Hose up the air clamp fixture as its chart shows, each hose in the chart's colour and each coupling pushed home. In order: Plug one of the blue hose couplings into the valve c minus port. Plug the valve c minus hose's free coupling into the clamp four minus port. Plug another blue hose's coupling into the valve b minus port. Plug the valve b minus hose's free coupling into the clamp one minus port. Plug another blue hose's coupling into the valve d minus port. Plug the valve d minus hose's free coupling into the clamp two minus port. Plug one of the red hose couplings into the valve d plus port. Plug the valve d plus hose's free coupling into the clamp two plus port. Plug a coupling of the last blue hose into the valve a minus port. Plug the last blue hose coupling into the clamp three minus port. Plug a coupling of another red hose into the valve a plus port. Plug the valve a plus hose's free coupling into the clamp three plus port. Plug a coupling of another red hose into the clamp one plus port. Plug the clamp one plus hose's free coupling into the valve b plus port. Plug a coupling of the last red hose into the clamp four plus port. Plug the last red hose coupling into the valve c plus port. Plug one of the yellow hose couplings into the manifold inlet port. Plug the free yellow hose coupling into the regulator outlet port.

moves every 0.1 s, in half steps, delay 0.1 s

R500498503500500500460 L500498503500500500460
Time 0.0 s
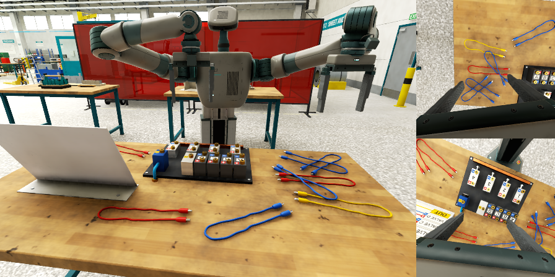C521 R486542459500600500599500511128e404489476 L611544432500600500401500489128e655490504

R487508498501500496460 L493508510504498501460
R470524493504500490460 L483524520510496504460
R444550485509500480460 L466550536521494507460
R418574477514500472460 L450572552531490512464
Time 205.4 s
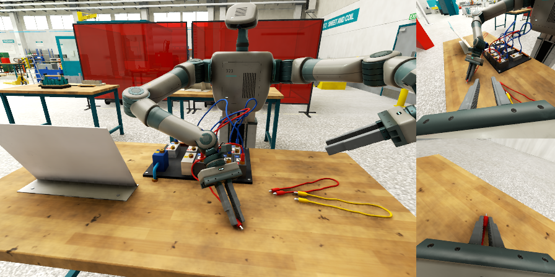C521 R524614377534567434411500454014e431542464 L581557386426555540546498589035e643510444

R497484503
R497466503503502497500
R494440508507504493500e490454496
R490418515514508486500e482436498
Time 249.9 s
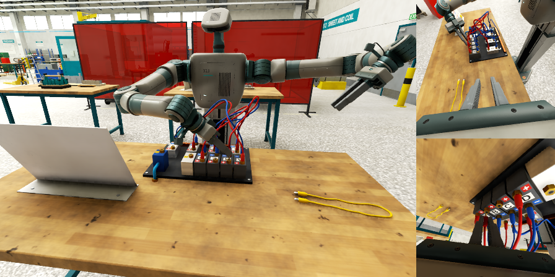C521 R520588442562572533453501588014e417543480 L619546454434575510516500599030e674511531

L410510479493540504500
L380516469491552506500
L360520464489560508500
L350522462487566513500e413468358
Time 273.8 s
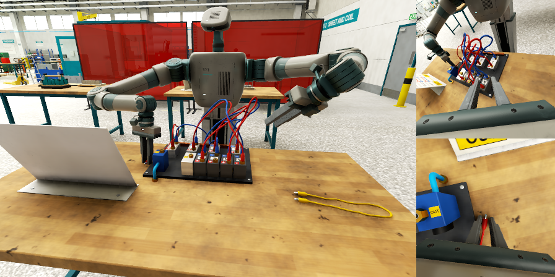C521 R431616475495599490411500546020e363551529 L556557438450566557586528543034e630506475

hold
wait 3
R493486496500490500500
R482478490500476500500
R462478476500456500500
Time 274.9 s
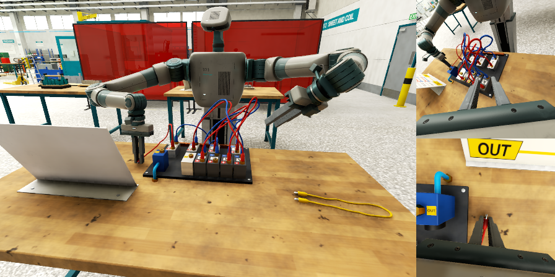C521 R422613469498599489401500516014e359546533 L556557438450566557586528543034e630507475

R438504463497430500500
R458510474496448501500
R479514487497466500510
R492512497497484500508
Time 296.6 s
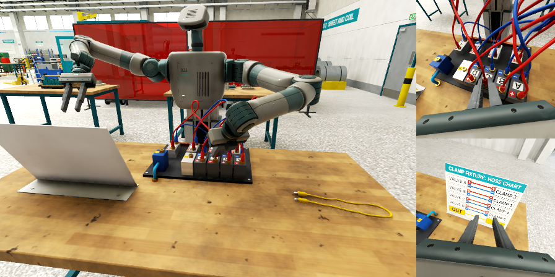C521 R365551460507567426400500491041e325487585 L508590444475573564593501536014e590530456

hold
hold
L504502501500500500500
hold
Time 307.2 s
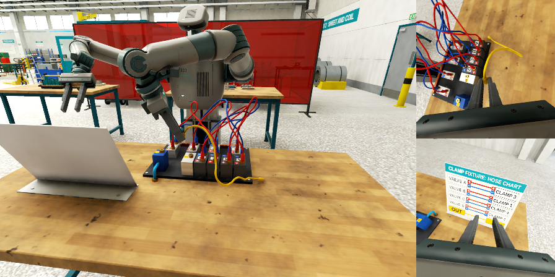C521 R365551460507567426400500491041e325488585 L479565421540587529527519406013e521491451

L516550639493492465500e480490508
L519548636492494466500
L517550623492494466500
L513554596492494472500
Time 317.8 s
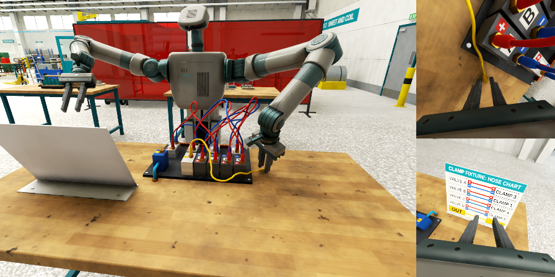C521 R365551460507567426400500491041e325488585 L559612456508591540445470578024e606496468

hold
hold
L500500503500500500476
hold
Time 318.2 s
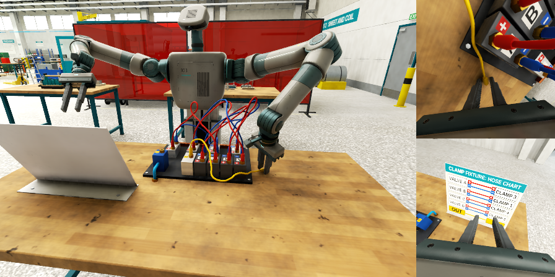C521 R365551460507567426400500491041e325488585 L559614456508591540445471578024e605496467

hold
hold
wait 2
L501486501
L503470500500502503500e514498511
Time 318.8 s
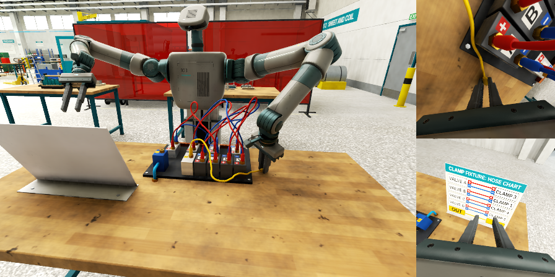C521 R365551460507567426400500491041e325488585 L559614456509591540445471578014e605496467

L506446492503506506500e534506523
L513428482506512509500e546520530
L527414459508520514500e549534530
L540408438511528520500e539540523
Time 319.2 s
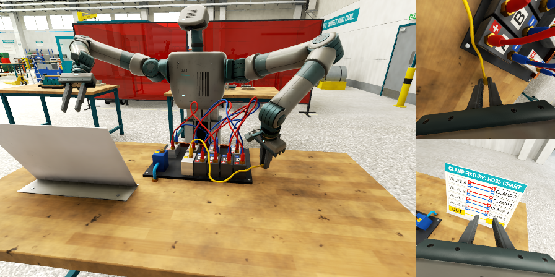C521 R365551460507567426400500491041e325488585 L559606455507591541448468580014e610496470

L544404420514532523500e514528506
L536404408513534524500
L508406405513534524500
L477408405511536526500
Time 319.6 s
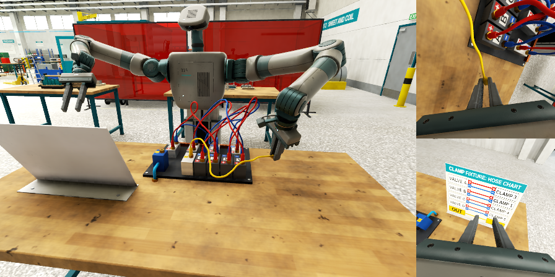C521 R366551460507567426400500491041e325488585 L566590442503589546467457584014e614501473

L446412408513536527500e400486430
L424414409511534528500e382484425
L409418413510534530500
L400422419508532528500
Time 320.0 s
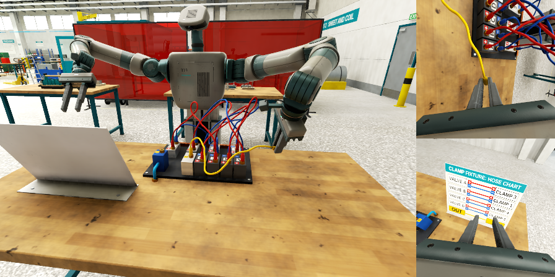C521 R365551460507567426400500491041e325488585 L559575426499585553493447585014e599498463

L390434437508532531500
L377446455508532531500
L366458475508532531500
L356468490508532531500e363510466
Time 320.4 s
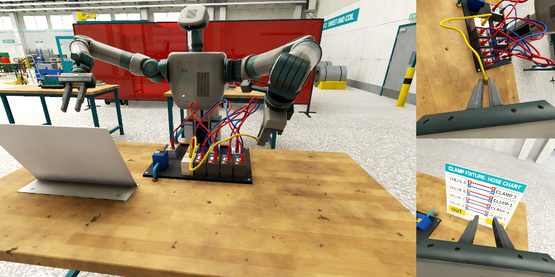C521 R365551460507567426400500491041e325488585 L540563413495581558519444580014e577499452

L357474500508530531500e362498476
L359478505507528533500e354488483
L368482509505524531500e363490492
L378486513504522530500e371496498
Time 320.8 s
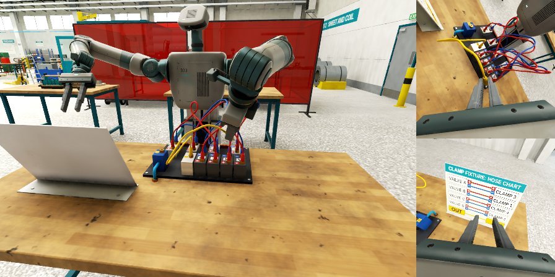C521 R365551460507567426400500491041e325487585 L515558412492577564543445571014e554499448

L385492523503522528500e388498501
L382502540504524530500e425510504
L376510560505526534500e462520501
L374518577505526537500e486524497
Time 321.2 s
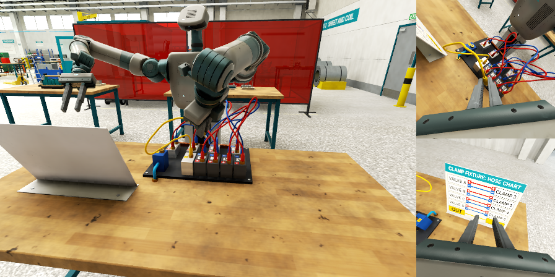C521 R365551460507567426400500491041e325488585 L494557415488573567562452562014e535497448

L378524584504526538500e489520497
L382526591504524538500e486516497
L390532597505524540500
L404538608505522540500
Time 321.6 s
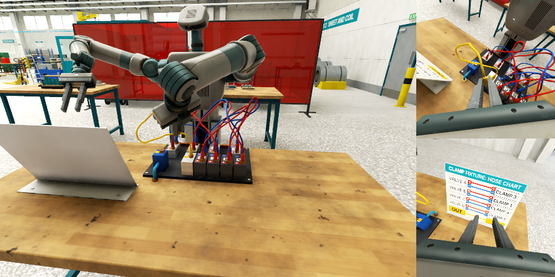C521 R365551460507567426400500491041e325488585 L472561428485568572580466549014e533499448

L423548615504522538500
L442554616503522540500
L460558604503520537500
L474562579503516531500
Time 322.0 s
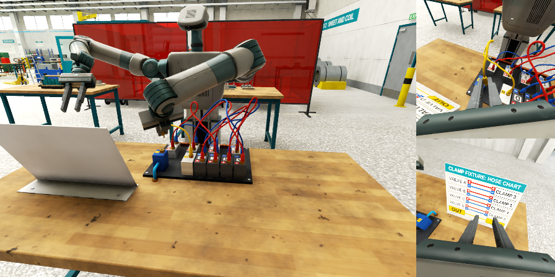C521 R365551460507567426400500491041e325488585 L457569447481562576592484536014e535503447

L485560554501512524500
L493554530
L498540513500502508500
L503522506
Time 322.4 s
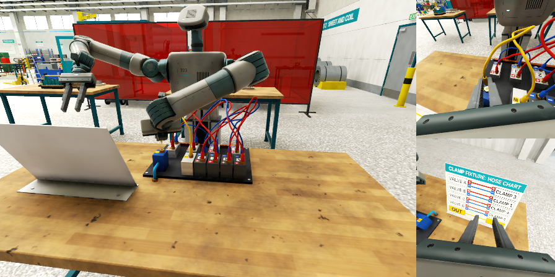C521 R365551460507567426400500491041e325488585 L453579458478558578596499528014e538512446

L503510503
hold
hold
hold
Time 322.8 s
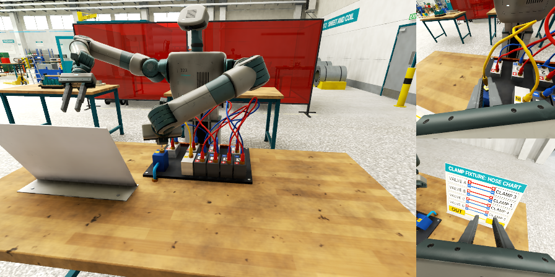C521 R365551460507567426400500491041e325488585 L453583458477558578596500528014e538514445

hold
hold
hold
hold
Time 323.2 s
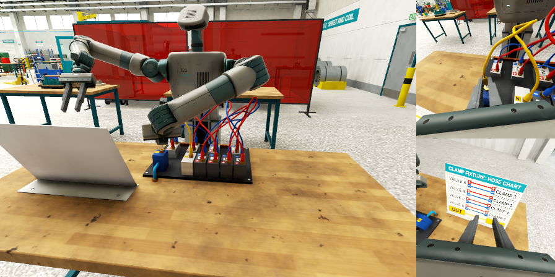C521 R365551460507567426400500491041e325488585 L453583458477558578596500528014e538514445

L503502503
L504506501
L504512501
L504516501
L503516503
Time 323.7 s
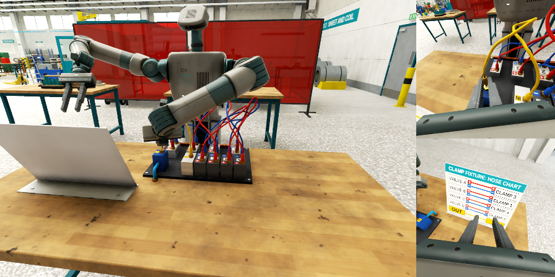C521 R365551460507567426400500491041e325488585 L453584458477558578596500528014e538515445

L501516501
hold
L504506501499502499500
hold
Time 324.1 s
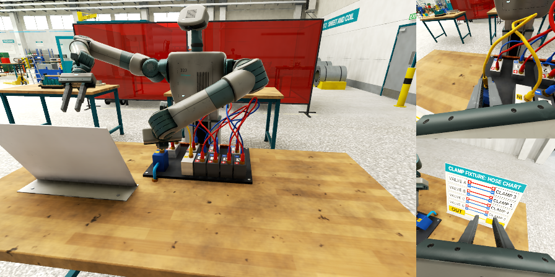C521 R365551460507567426400500491041e325488585 L453586458477557579596500528014e538517445

hold
L504508501
L504512501
L506520500
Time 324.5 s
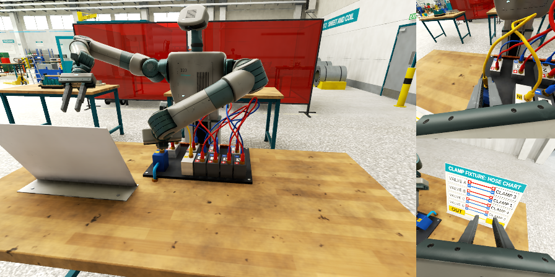C521 R365551460507567426400500491041e325488585 L453587458477557579596500528014e537517445

L506522500e490508501
L506526500
L506528500
hold
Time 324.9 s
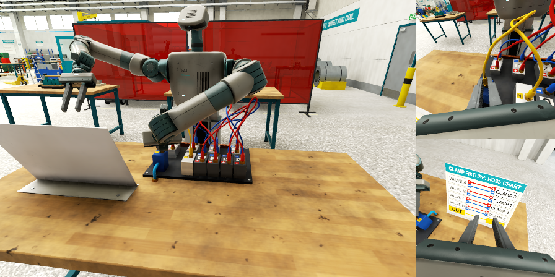C521 R365551461507567426400500491041e325488585 L453589458477556579596500528014e536518445

hold
L506508500
L506500500494500497510
L506498500494500497509
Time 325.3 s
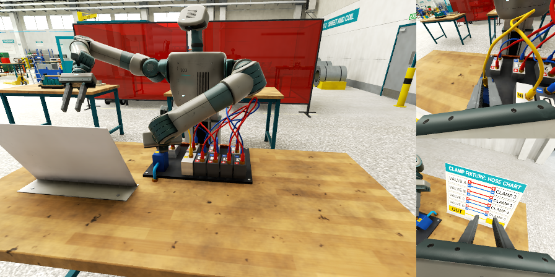C521 R365551460507567426400500491041e325488585 L453589458477556580596500528015e536519445

L501492501
hold
L504494501
L507486487
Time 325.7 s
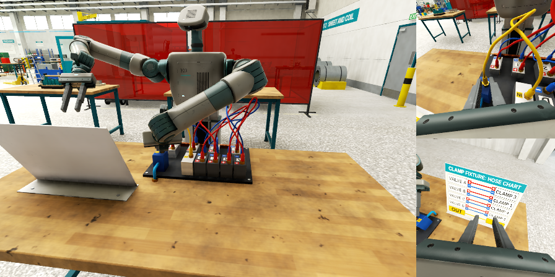C521 R365551460507567426400500491041e325488585 L453589458477558579596500528023e537517445

L512474469
L517454446
L525440428500498500500
L530430417499494501500
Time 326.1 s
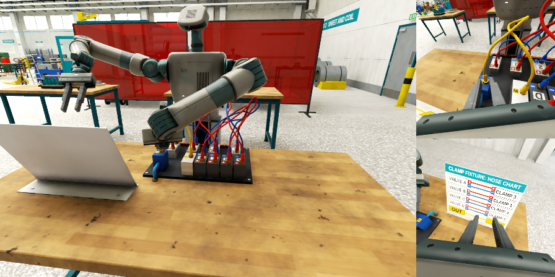C521 R365551460507567426400500491041e325488585 L455584452477558578596500528023e536516445

L539428414499488501512
L559430420497482500500
L581436426497474497500
L608444436497470497500e603462505
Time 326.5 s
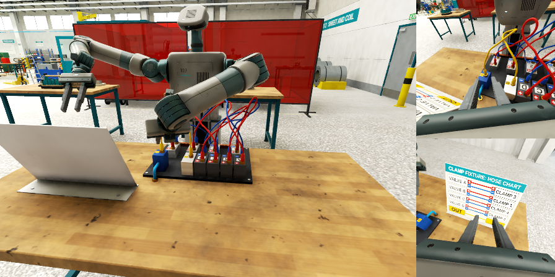C521 R365551460507567426400500491041e325488585 L462572437471559576594500535035e538512446

L631450444499468499500e624458512
L645456450499466501500
L649458452499466501500
L652462452500466500500
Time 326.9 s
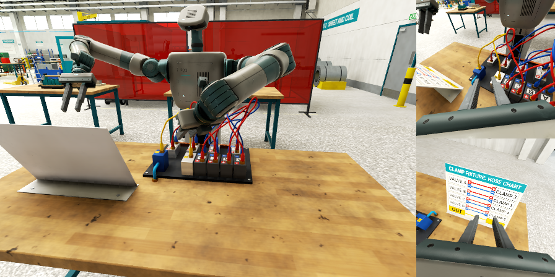C521 R365551460507567426400500491041e325488585 L484564426457560568585500553035e559505447

L650464450500466500500
L652468449500466500500
L652470449501468501500e587498535
L649474449503468503500e572502530
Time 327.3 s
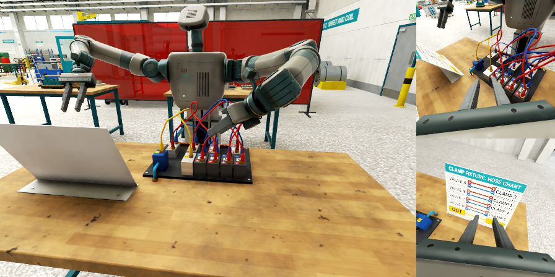C521 R365551460507567426400500491041e325487586 L510558417444560557572501570035e582502453

L640476452503470503500
L618480460501474501500
L591484470501480501500
L554490483
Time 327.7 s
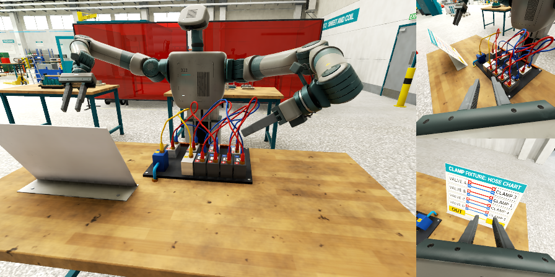C521 R365551460507567426400500491041e325487585 L533554408434558547558501581035e594502459

hold
hold
hold
hold
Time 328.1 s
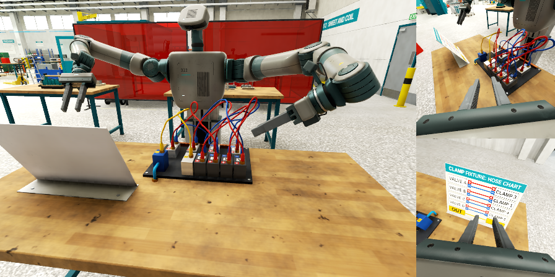C521 R365551460507567426400500491041e325487585 L537553407432558545556500583035e596503460

hold
hold
hold
hold
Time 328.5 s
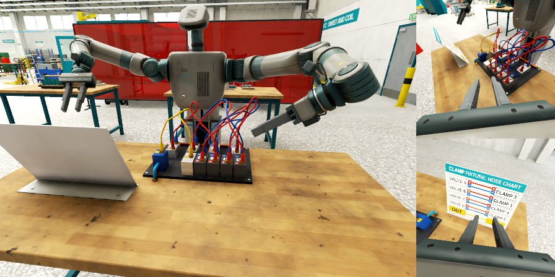C521 R365551460507567426400500491041e325487585 L537553407432558545556500583035e596503460

hold
hold
hold
hold
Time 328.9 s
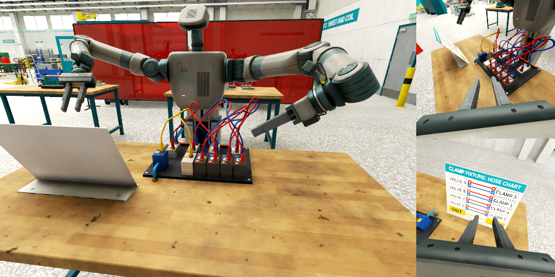C521 R365551460507567426400500491041e325487585 L537553407432558545556500583035e596503460

done
